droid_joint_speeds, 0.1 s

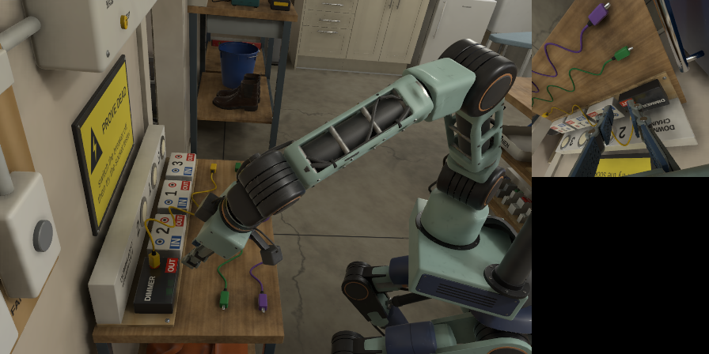R joints -60 34 -14 80 -28 60 60, 521 367 108, 49 -24 -84, 5 97 -26, 30. Torso joints 148. Base. Camera 298 853 645, 18 -80 -57, -95 -29 10

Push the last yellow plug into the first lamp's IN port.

[0.33, -0.10, 0.15, 0.07, 0.08, 0.08, -0.88, 0.78, 0.000, 0.000, 0.000, 0.00]
